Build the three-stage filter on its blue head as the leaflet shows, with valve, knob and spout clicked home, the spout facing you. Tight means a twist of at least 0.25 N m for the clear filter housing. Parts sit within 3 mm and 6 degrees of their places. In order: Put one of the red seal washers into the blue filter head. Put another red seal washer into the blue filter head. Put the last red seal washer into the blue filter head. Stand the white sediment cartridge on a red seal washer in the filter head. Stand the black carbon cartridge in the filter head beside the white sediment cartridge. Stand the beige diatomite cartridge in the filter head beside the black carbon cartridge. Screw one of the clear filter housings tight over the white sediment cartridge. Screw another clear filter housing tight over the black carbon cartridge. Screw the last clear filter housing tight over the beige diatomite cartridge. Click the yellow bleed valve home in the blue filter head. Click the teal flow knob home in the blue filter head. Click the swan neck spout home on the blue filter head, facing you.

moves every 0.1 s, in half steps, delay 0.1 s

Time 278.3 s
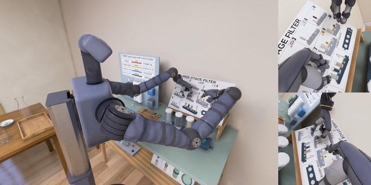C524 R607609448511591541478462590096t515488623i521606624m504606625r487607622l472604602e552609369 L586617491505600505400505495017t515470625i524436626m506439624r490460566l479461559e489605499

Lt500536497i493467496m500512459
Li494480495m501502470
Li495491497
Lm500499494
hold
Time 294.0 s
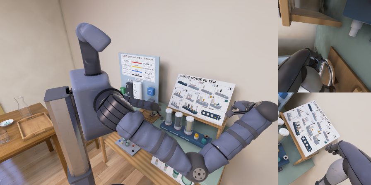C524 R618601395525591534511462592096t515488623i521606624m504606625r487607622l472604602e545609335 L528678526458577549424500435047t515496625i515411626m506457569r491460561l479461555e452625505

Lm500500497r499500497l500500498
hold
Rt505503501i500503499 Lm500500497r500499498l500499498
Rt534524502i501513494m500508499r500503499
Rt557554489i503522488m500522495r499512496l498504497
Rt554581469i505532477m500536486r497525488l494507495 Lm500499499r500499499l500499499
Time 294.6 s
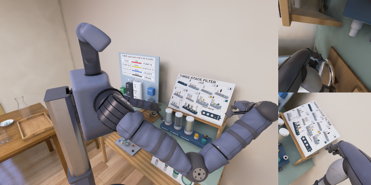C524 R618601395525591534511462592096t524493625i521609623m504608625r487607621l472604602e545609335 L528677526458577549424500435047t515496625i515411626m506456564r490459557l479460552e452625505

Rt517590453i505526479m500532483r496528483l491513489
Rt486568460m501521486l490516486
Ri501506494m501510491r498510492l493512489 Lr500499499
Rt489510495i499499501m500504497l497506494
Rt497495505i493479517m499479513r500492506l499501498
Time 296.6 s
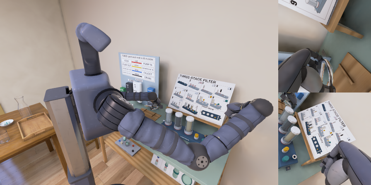C524 R618612407517595525495475597000t521544580i517547624m506544574r490540567l478539560e549605345 L530658525472590535425503434048t515496625i515411626m506456563r490458556l478459551e447621511

R511542551483480501500 L538400471474498472500
R510534536487486500500 L546410462474498472500
R505522519493492498500 L551420455476500471500
R501510504 L557430450476500471500
L560438444476500471500
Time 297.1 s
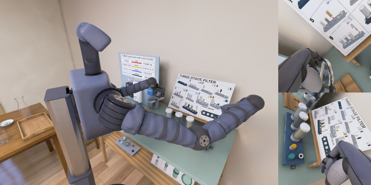C524 R620622418513598514480489597000t521544580i517547624m506544574r490540567l478539560e554597357 L541633516497599512427506432048t515496625i515411626m506456563r490458556l478459551e453618512

R499498498500500500500 L564448439476500471500
R500500500 L565458438476500471500
L567466434476500471500e540508464
L569470429476500471500e538508461
L568474425477500470500e535512455
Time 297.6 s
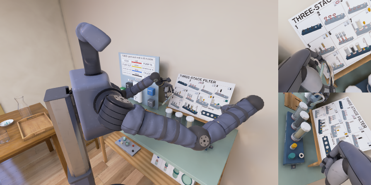C524 R620622417513598513479489597000t521544580i517547624m506544574r490540567l478539560e554597357 L559620499523597489429509430048t515496625i515411626m506456563r490458556l478459551e464619504

L567476421477500470500e531512453
L564482418478500471500e527498473
L564484415481502474500e526482494
L563488416482502476500e529474504
L562492415484502477500e534472497
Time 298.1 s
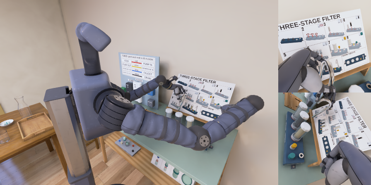C524 R620622417513598514479489597000t521544580i517547624m506544574r490540567l478539560e554597357 L578614477547584471432513428048t515496625i515411626m506456563r490458556l478459551e473619495

L559496412485502479500e535486473
L558502407487502482500e536500446
L557510406487500485500e534508432
L554522408488500486500e530506430
L549538412493500488500e529494447
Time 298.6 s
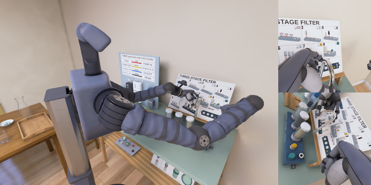C524 R620622417513598513479489597000t521544580i517547624m506544574r490540567l478539560e554597357 L595613452560569460433515427048t515496625i515411626m506456563r490458556l478459551e482616486

L541556424494500490500e525484471
L529572444495500491500e519482489
L517572467e513484500
L505556488499500498500e507490505
L502532499499500498500e502494509
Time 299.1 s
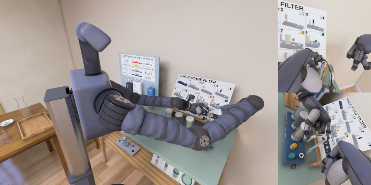C524 R621622417513598513479489597000t521544580i517547624m506544574r490540567l478539560e554597357 L605627434565562456434516426048t515496625i515411626m506456563r490458556l478459551e489613478

hold
L498504501
L498500501
hold
L500502500501500502500
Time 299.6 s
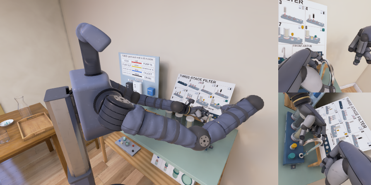C524 R620622417513598514479489597000t521544580i517547624m506544574r490540567l478539560e554597357 L605632434565561455434516426048t515496625i515411626m506456563r490458556l478459551e489612479

L499510498501502504500e505490503
L499518498502502506500e507486505
L498520501e505490506
L500522500e503496503
L500524500e501498502
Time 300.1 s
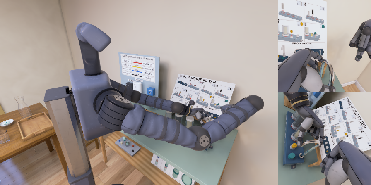C524 R620622417513598513479489597000t521544580i517547624m506544574r490540567l478539560e554597357 L605636434563564456433515427048t515496625i515411626m506456563r490458556l478459551e490610480

L500520500e500498500
Le500498500
hold
hold
hold
R490496513
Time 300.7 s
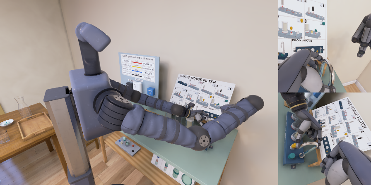C524 R620622417513598514479489597000t521544580i517547624m506544574r490540567l478539560e554597357 L605639434563564456433515427048t515496625i515411626m506456563r490458556l478459551e490610480

R476490525
R462490539 L498502501
R456494547
R459498547
R464504541
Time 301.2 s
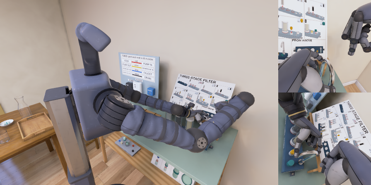C524 R613620425513598514479489597000t521544580i517547624m506544574r490540567l478539560e552601359 L605639434563564456433515427048t515496625i515411626m506456563r490458556l478459551e490610480

R470512533
R476522525
R487526516
R495530507
R503530503
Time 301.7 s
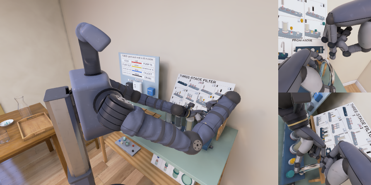C524 R606624433513598513479490597000t521544580i517547624m506544574r490540567l478539560e549606361 L605639434563564456433515427048t515496625i515411626m506456563r490458556l478459551e490610480

R504528502
R506530501
R507538499i500502501
R507538499
hold
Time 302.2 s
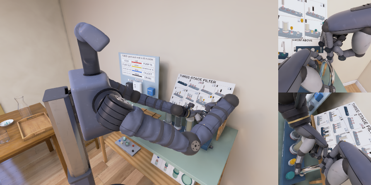C524 R606627434514598515479488597000t521544580i518544623m506544574r490540567l478539560e548607361 L605639434563564456433516427047t515495625i515410626m506456563r490458556l478459551e490610479

Ri499505502
R508534494i499507502
R506522492
R504504492
R504484492i498506502
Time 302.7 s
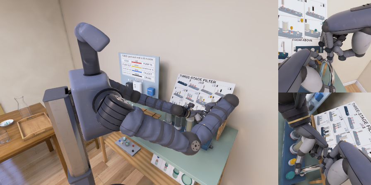C524 R606627433513598514479489597000t521543580i518545624m506544574r490540567l478539560e548607361 L605639433563564456433515427047t515495625i515410626m506456563r490458556l478459551e490610480

R508466488i499505502
R522462474
R538472458i500499500
R549490446 L502496499
R553500442 L500494500e505490506
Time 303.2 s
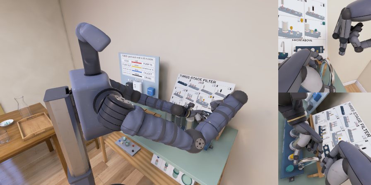C524 R612620426513598514479489597000t521544580i517549625m506544574r490540567l478539560e551603360 L605639434563564456433515427047t515496625i515410626m506456563r490458556l478459551e490610480

R544508453 L500494500e506488508
R530508467 Lt503478499r499499500
R513506484
hold
hold
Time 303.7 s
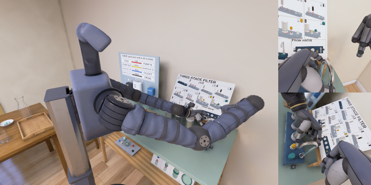C524 R621622417513598514479489597000t521544580i517548624m506544574r490540567l478539560e554597358 L605639434563564456433515427048t514496625i514411626m506456563r490457556l478459551e491608481

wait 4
R497498500
hold
hold
hold
R496496485 Lt502489500i501511500
R493494470 L497494503t501500500i501500500
R491492452 L488486507t500501500i500498500
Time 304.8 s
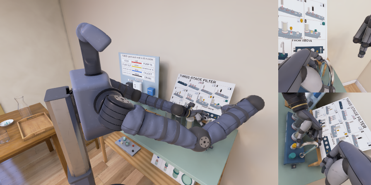C524 R620621416513598514479489597000t521544580i517548624m506544574r490540567l478539560e554598357 L605638434563564455433515427048t514497625i514411626m506456563r490457556l478459551e491608481

R489490444 L476476515t500502500i500497500
R488486439 L467472520t500503500i500496500
R488488442 L461470519500498503500t500508500i500492500m500501504r500502502l500501502
R492492450 L447464505497494513500i500493500m500501507r500501504l501502505
R494494461 L433456491498490520500i500495500m500501507r501503505l500501504e496484527
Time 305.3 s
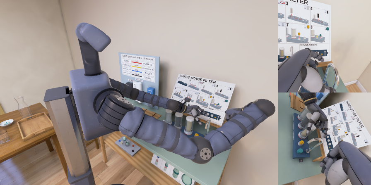C524 R617619401513598514479489597000t521544580i517548624m506544574r490540567l478539560e552600346 L598631438563564456434514426058t514503625i514403626m506456565r490458557l478459552e488608488

R495496478 L425444482498488525500t501502500m500500506r500501506e505476519
L426440483498488525500m500500504l500500502e511476509
L443454488498492520500m500500503r500499503e508484504
L464476494499496511500r500500502e505490503
R501500502 L485492497m500500501r500500502l501500502
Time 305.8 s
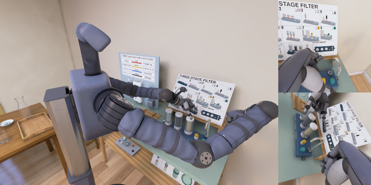C524 R617618397513598514479489597000t521544580i517548624m506544574r490540567l478539560e551601342 L580619434554574460440501420063t515506625i514400626m506457573r490460564l478460557e488604493

hold
L500500500
Ll500500501
hold
hold
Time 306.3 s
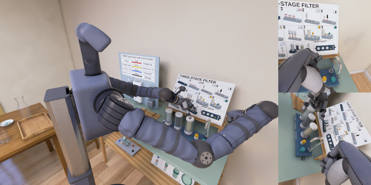C524 R617618397513598514479489597000t521544580i517548624m506544574r490540567l478539560e551601342 L579618434553575460440500420063t515506625i514400626m506457574r490460566l479460559e488603493

Ll500501501
hold
hold
hold
hold
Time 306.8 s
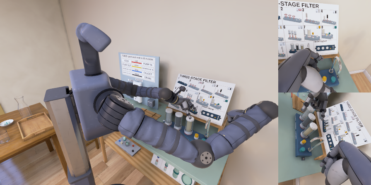C524 R617618397513598514479489597000t521544580i517548624m506544574r490540567l478539560e551601342 L579618434553575460440500420063t515506625i514400626m506457574r490460566l478461560e488603493

done
